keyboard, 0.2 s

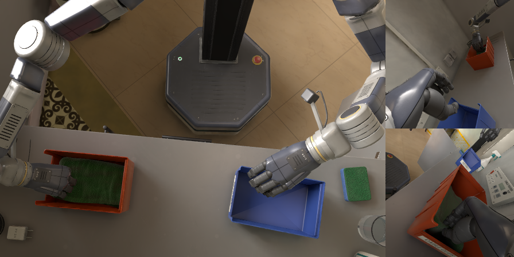R -352 1009 50, 3 99 -11, 100 -4 -9, 4, tips 15 31 126, 21 50 125, 4 50 127, -13 47 121, -28 49 109. L 155 836 56, -32 93 -19, 81 38 46, 30, tips 15 -24 124, 21 -70 125, 4 -69 125, -13 -69 122, -28 -72 109. Camera 1067, 0 98 19, 100 0 0

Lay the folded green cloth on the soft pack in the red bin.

R> d1 f2 x4
